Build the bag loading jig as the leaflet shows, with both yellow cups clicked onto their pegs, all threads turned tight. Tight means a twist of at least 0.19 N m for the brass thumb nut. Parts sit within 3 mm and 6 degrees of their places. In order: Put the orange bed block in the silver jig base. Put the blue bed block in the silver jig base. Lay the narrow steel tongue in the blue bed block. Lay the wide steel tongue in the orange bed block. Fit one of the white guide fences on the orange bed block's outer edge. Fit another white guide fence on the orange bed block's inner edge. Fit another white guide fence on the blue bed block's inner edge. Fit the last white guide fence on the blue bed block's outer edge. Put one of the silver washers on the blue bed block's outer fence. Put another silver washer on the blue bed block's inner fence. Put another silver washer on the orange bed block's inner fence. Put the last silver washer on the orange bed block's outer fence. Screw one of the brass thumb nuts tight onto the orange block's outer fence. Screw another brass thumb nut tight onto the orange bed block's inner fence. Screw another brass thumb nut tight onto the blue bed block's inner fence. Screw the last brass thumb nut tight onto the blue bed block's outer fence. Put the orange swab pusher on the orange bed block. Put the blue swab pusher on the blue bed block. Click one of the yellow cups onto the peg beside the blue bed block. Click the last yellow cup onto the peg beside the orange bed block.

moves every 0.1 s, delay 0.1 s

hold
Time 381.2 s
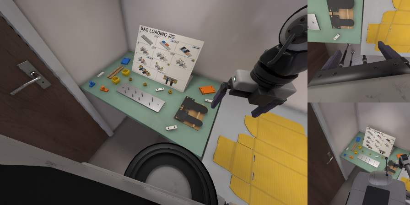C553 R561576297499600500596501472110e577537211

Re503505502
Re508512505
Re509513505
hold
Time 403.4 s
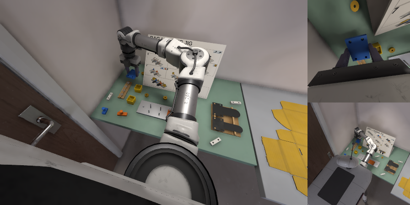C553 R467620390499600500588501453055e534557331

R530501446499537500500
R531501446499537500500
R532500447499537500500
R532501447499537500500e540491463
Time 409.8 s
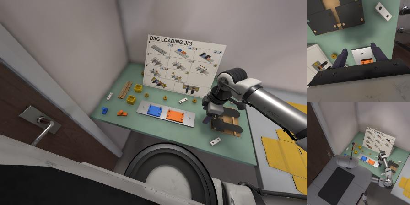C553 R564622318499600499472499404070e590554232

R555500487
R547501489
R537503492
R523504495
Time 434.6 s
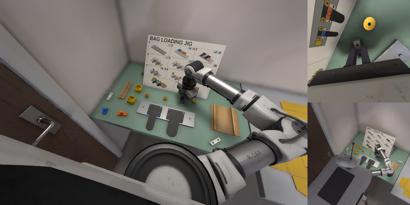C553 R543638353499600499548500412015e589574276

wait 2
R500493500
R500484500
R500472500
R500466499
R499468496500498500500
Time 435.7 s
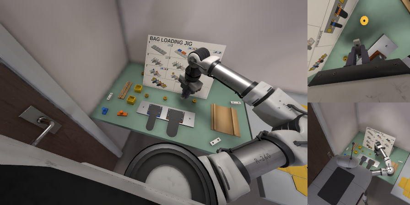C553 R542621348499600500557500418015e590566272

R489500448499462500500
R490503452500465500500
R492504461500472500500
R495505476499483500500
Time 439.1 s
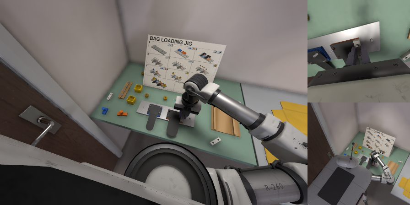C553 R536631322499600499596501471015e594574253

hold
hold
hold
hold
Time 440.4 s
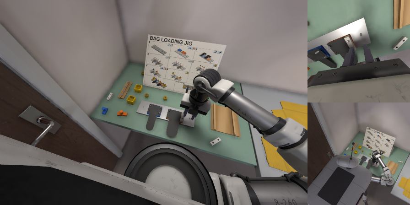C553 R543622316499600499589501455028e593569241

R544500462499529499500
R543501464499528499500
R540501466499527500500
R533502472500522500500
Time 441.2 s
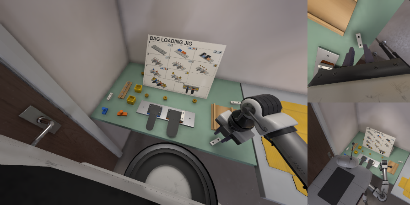C553 R571623292499600499543500410028e582570203

hold
R500501501
hold
hold
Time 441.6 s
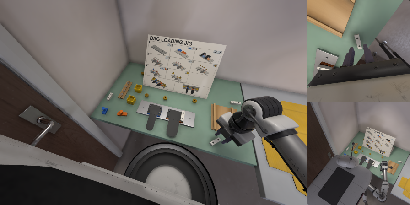C553 R572624291499600499543500410028e582571202

hold
hold
R500506500
R500514500e501511501
R500524500
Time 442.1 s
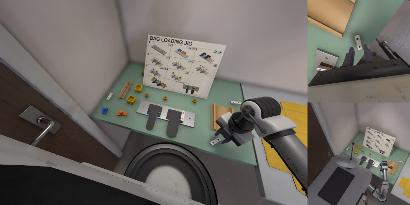C553 R572625292499600499543500410028e582571203

R500530500500501500500
R500527500
R500519501
R500509500
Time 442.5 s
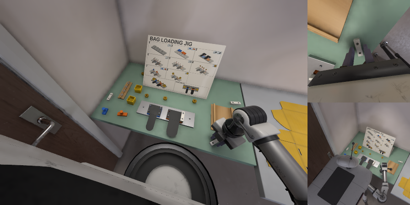C553 R572637292499600499542500409028e582578202

R500503500
hold
hold
R500500500500500500472
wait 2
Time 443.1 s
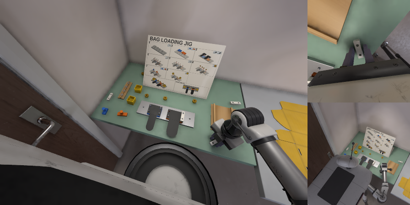C553 R572638292499600499542500409028e582579202

hold
hold
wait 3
R500494500
R500486500
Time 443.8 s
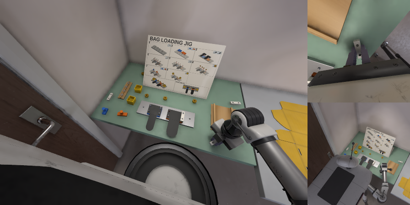C553 R572638292499600499542500409015e582579202

R500475500
R499468500
R498469501500499500500
R494475504500497500500
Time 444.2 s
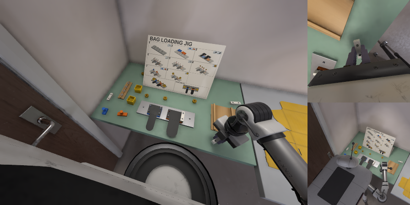C553 R572629292499600499542500409015e582574202

R484484511499493501500
R473490518499488501500
R462495526500483500500
R456497531501479500500
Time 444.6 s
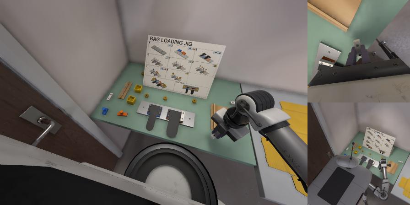C553 R567622295499600499548499412015e585570209

R452499533501477501500
R451500533500477501500
R450500533500478501500e511500569
R451500534501478500500
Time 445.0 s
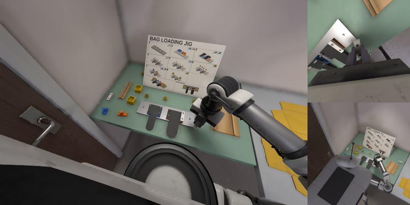C553 R547621309499600499574500433015e592568231

R452501533501478501500
R454501531501479501500
R461502526500483501500
R470504521500486500500
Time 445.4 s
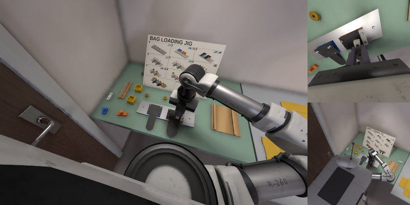C553 R527620322499600499591500459015e593567260

R483505513501492500500
R492505505501496500500
R498504501
hold
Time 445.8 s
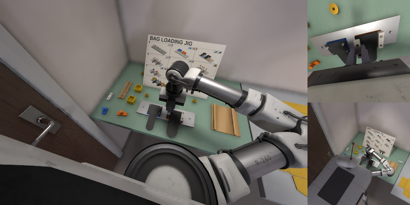C553 R519622328499600499596500472015e590567272

R500501500
hold
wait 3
R501503500
R501505499
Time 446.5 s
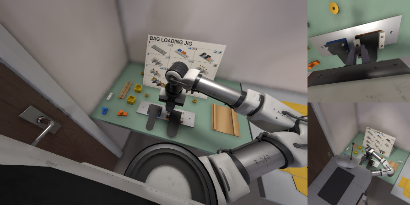C553 R519623328499600499596500472015e590567273

R500506499
R500505499500501500500
R500504500
R500503500
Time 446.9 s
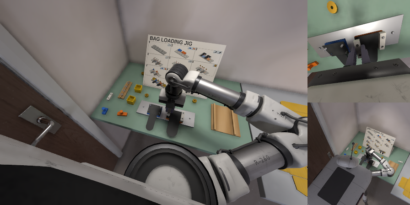C553 R519625327499600499596500472015e590568272

hold
hold
R500500500
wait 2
R500503500
R500507500
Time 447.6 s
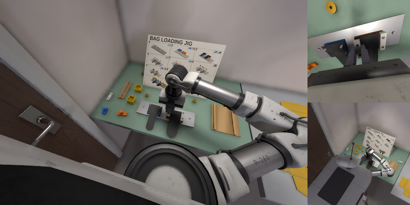C553 R519626327499600499596500471015e590569272

R499511500
R499513500
R500511500
R500507500
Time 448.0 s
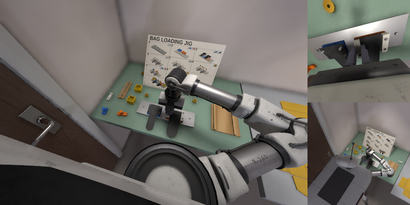C553 R518630327499600499596500471015e590570273

hold
hold
R500501500499500501513
hold
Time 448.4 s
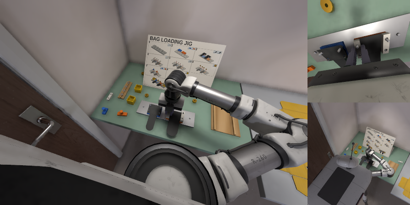C553 R519631327500600499596500471015e590571273

hold
R500502500500500500500
R500501500
hold
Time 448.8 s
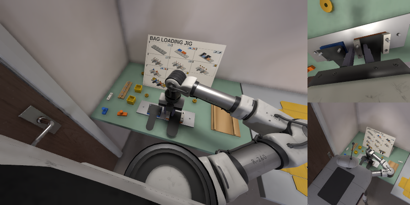C553 R519632327499600498596501471028e590571272

hold
hold
R500493500
R500487500
R501481500
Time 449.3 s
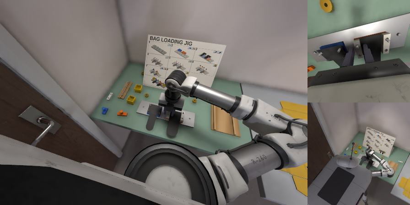C553 R519632327499600498596501471028e590571272

R505481501500502500500
R516484503500506500500
R529490506500511500500
R544494509500516500500
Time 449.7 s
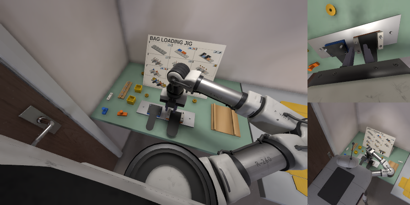C553 R521624328499600499595501468028e591567270

R554497511500520500500
R559499512500523499500
R560500512499523499500
R561500512499523499500e502502481
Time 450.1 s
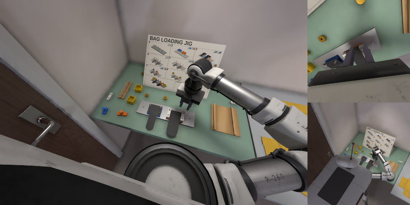C553 R541622332498600499583501444028e593567258

R561500512500523500500
R560500513500523500500
R560500513500523499500
R560500513500524499500
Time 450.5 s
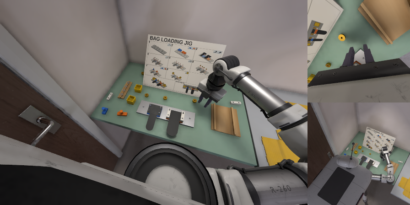C553 R566622337498600498560500420028e593567252

R561500512500524499500
R561500513500523499500
R560500513500523499500
R559500513500523499500
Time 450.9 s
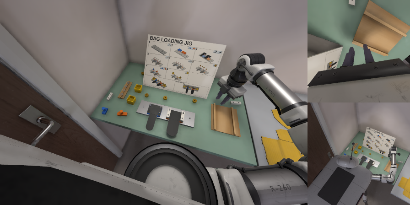C553 R588622341498600498534499406028e593567253

R557500512500522499500
R549501511500518499500
R538503509500514499500
R523504506500509499500
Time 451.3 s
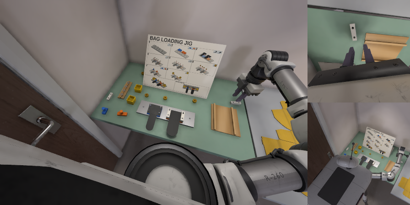C553 R614622346498600498501498400028e593567260

R512504504500505499500
R504503502
R501502501
hold
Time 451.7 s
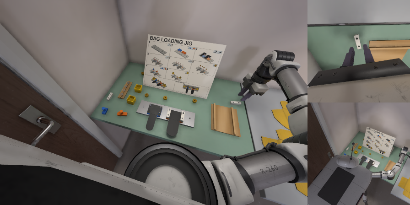C553 R621624348498600498492498400028e592568264

hold
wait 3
R500507501
R499515501
R499525501501500500500
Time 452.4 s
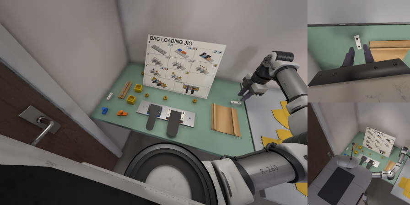C553 R621625348499600498492498400028e592568264

R500530501
R500527500
R500519500
R500509500
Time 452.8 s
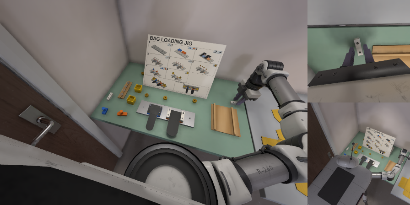C553 R621636349499600499492499400028e592573264

hold
hold
R500500500500501500472
hold
hold
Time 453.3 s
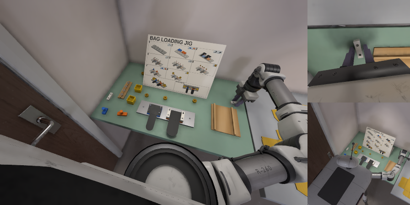C553 R621638349499600499491499400028e592575264

hold
hold
hold
hold
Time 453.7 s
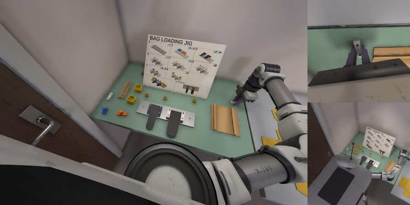C553 R621638349499600499491499400015e592575264

hold
R500494500
R499486500
R496474499500498500500
R491466498500496500500
R478464497500492500500
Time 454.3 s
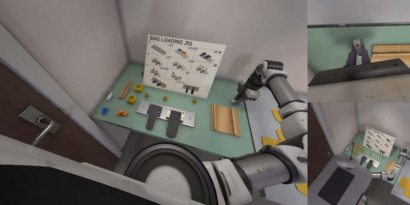C553 R620634349499600499491499400015e592572263

R465470495500488500500e501487486
R452483493500484500500e502495485
R446493491500482500500
R442498491499480501500
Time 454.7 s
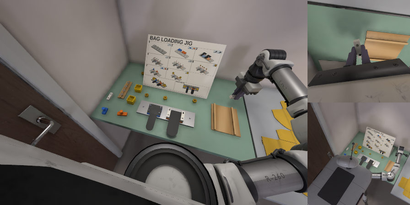C553 R607621347500600500507500400015e593566258

R441500490499480501500
R440501491500480501500
R440501491500480501500
R440500491500479501500
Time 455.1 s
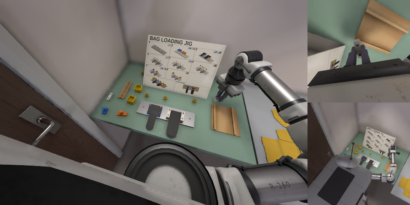C553 R584620343500600499535499406015e593566254

R441500491500479501500
R441501491500480500500
R441501491500480500500
R441500491500480501500
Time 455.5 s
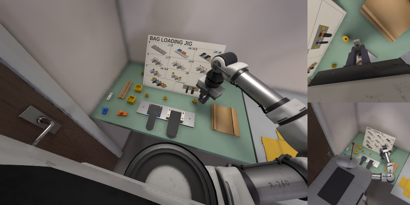C553 R559620339500600499560500420015e593566256

R441500491500480501500
R440500491500480501500
R441500492500480501500
R442501492500480501500
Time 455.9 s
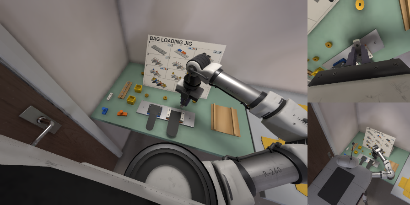C553 R538620336500600499578500438015e592565265

R444501491500481500500e488501540
R453503492500484500500e487504537
R464504494500487501500e488503529
R478505497499492501500e493503518
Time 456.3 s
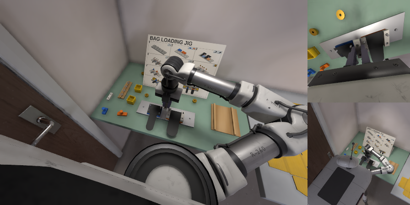C553 R513621332500600499593500464015e587565281

R490505499
R497505500
hold
R500501500501500500500
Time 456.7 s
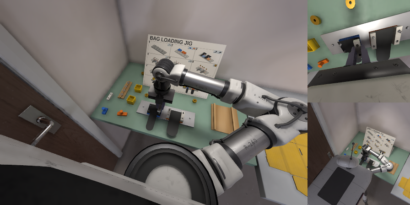C553 R507623331499600498595500470015e585566286

hold
hold
hold
hold
R500502500
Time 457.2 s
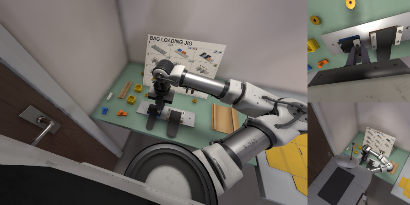C553 R507623331499600499595501470015e585566286

R500504500
R500506500
R500505500
R500504500
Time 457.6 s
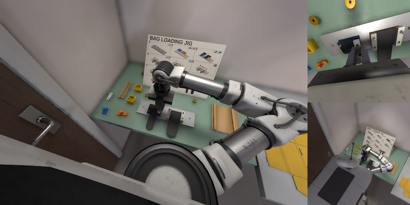C553 R507625331499600499595501470015e585567286

R500503500
R500502500500499500500
hold
hold
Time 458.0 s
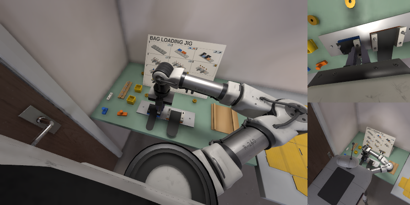C553 R507626331499600499596501471015e585568286

R501503500
R501507500
R500511500
R500513499
